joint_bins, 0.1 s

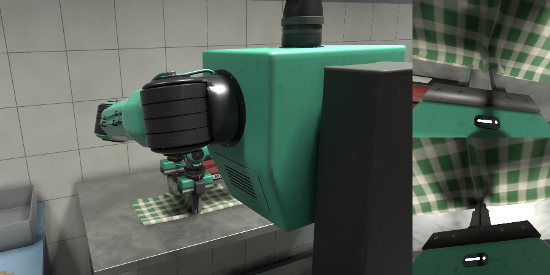R joints 65 18 -93 96 65 -82 83, 506 0 19, 0 0 -100, -7 -100 0, 2. L joints 79 3 -107 54 91 -69 -131, 688 -15 23, 0 -1 -100, 7 100 0, 42. Torso joints 749. Base. Camera -440 480 567, 84 -47 -27, -49 -87 -3

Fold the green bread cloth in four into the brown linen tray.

128 128 128 128 128 128 128 9 128 128 128 128 128 128 128 97 128 128 128 128
